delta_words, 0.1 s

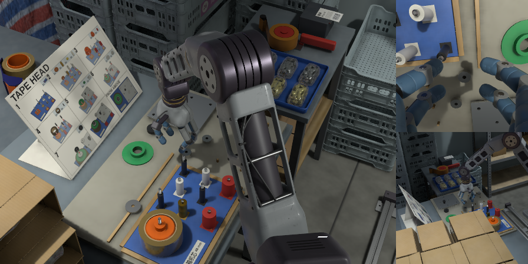R -64 1033 964, 0 100 1, -85 0 53, 43, tips 18 -29 146, 18 29 147, -18 30 146, -18 -29 147. Base. Camera 1169, 0 72 69, 100 0 0

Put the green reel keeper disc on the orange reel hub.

R left 55 down 5 away 25 tipaway 0 open 1t500499500i500500500m500500500r500500500 B500500500
